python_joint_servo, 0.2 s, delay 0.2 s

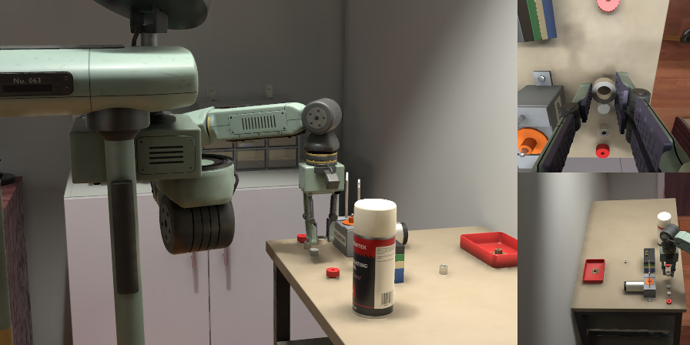R joints -101 103 69 131 66 97 56, 505 180 63, 0 0 -100, -100 -1 0, 26. Torso joints 598. Base. Camera 93 -1206 486, 20 96 -20, 98 -20 -1
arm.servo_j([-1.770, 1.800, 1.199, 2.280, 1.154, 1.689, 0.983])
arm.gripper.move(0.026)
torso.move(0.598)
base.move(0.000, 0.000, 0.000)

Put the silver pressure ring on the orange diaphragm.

arm.servo_j([-1.817, 1.804, 1.071, 2.151, 1.144, 1.725, 1.114])
arm.gripper.move(0.001)
